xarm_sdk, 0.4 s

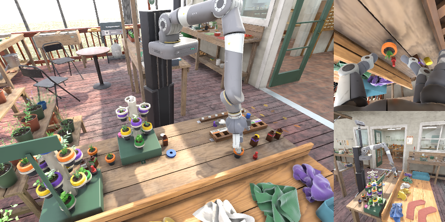R 680 -53 869, 27 13 -95, -43 90 0, 63, tips 0 -44 176, 30 125 157, 0 42 178, -30 125 157. Base. Camera 965 -742 1520, -66 51 -55, 62 78 -2
arm.set_servo_cartesian([679.8, -52.5, 869.0, 179.8, 17.8, -154.8])
arm.set_gripper_position(354)
arm.move_thumb(0.0, -44.4, 175.7)
arm.move_index(30.3, 124.7, 156.6)
arm.move_middle(0.0, 42.3, 178.2)
arm.move_ring(-30.3, 124.8, 156.8)
base.move(0.0, 0.0, 0.0)

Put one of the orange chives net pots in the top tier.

arm.set_servo_cartesian([681.0, -53.5, 836.6, 179.9, 17.9, -154.8])
arm.set_gripper_position(299)
arm.move_thumb(0.0, -39.9, 175.7)
arm.move_index(30.3, 124.2, 157.2)
arm.move_middle(0.0, 37.8, 178.2)
arm.move_ring(-30.3, 124.8, 156.7)
